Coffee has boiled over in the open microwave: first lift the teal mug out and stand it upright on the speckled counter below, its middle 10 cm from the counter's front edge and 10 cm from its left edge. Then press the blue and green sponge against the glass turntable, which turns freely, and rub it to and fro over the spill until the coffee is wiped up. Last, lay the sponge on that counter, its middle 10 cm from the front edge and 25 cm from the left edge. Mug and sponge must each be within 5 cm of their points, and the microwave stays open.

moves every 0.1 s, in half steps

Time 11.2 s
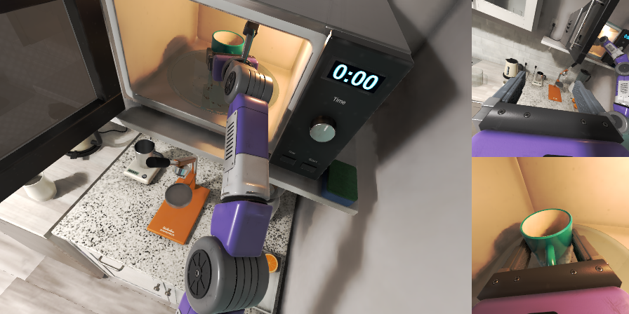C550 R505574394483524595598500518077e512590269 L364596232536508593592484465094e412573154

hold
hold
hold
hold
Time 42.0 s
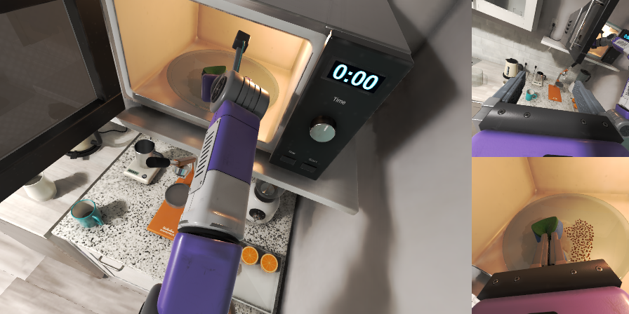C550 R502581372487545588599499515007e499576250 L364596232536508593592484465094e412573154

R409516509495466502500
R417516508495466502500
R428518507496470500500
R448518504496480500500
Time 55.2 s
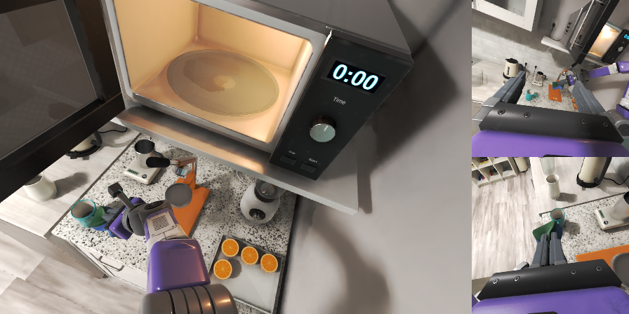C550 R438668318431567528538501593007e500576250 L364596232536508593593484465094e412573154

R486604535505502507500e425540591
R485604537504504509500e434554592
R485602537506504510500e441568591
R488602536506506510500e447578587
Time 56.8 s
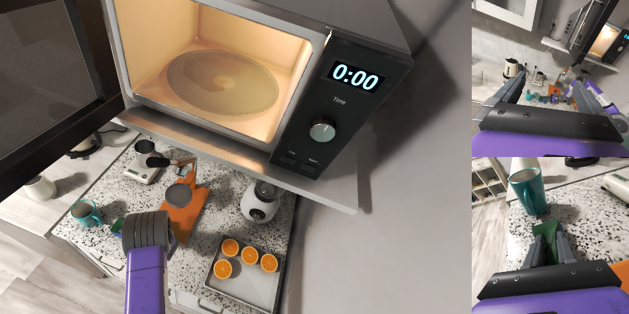C550 R431735336422547541547500589035e474634297 L364596232536508593592484465094e412573154

R498504499500500500540
R499502502498500499530
hold
hold
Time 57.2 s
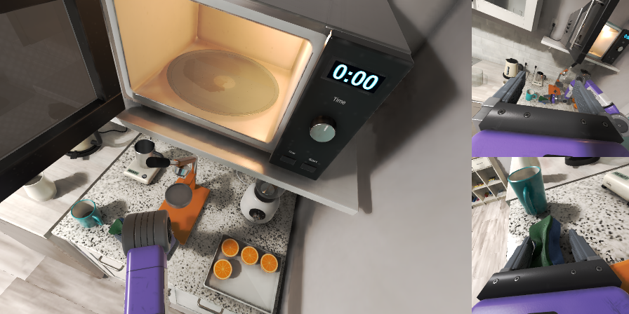C550 R431735336422547541547500588072e474634297 L364596232536508593592484465094e412573154

hold
hold
R509482496499500497509
R519464490498500495520
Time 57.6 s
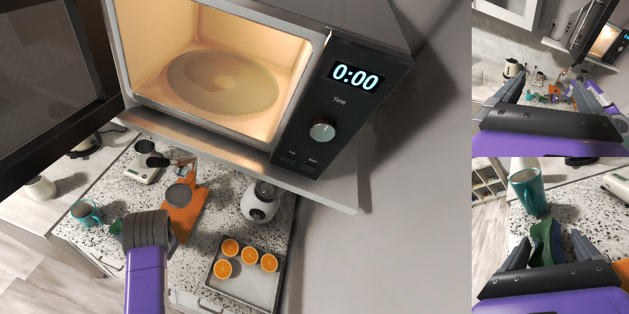C550 R432734335422548541547500588081e474632296 L364596232536508593592484465094e412573154

R525446482496500491500
R528438476493500487500e503418472
R529428470491500486500
R526426464492500485500
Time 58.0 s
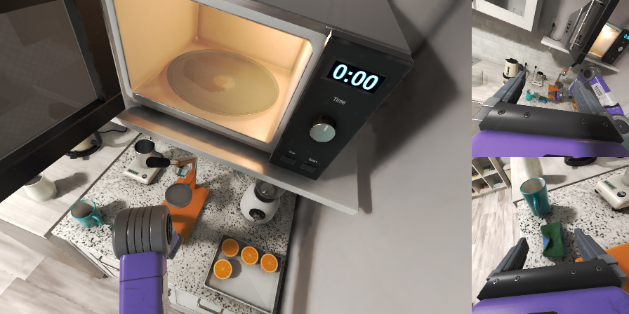C550 R438719330428557538547500588092e476615291 L364596232536508593592484465094e412573154

R524430463492500485500
R520438466492500485500
R518452474493500487500
R512466481495500493500
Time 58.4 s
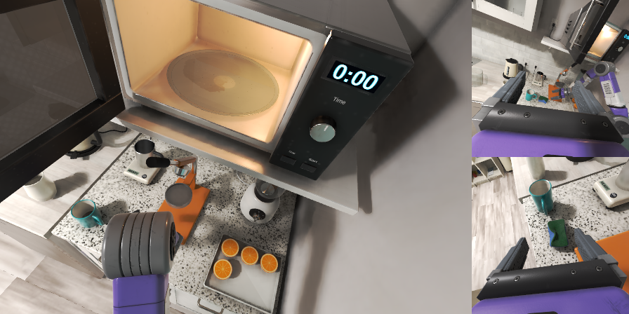C550 R443707323434566536547499588092e479598280 L364596232536508593592484465094e412573154

R505482491
R501494498
R500500500
hold
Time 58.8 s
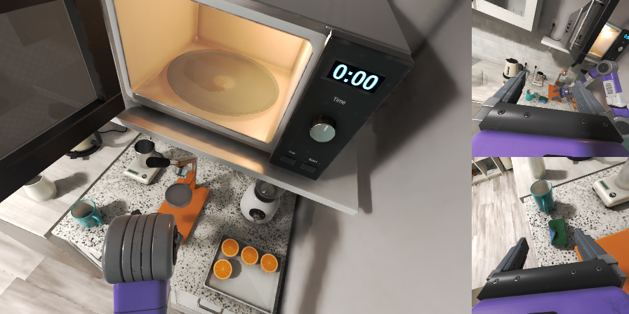C550 R443705322434567535547500588092e481595278 L364596232536508593592484465094e412573154

hold
hold
hold
hold
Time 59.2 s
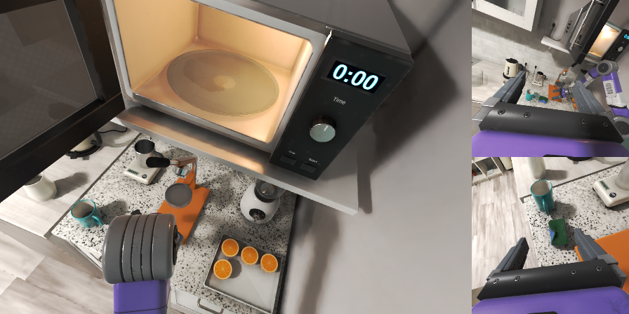C550 R443705322434567535547500588092e481595278 L364596232536508593592484465094e412573154

hold
hold
hold
hold
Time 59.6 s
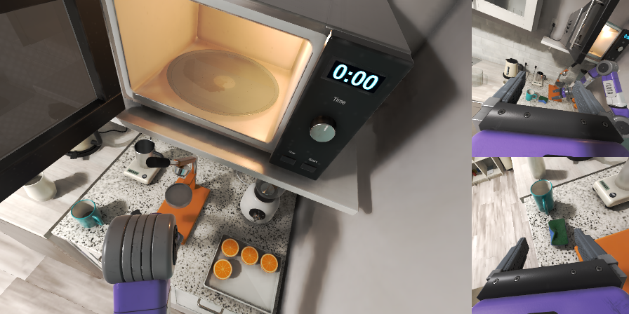C550 R443705322434567535547500588092e481595278 L364596232536508593592484465094e412573154

hold
hold
hold
hold
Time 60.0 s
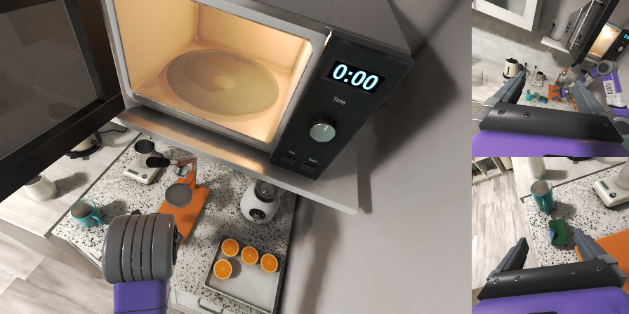C550 R443705322434567535547500588092e481595278 L364596232536508593592484465094e412573154

done
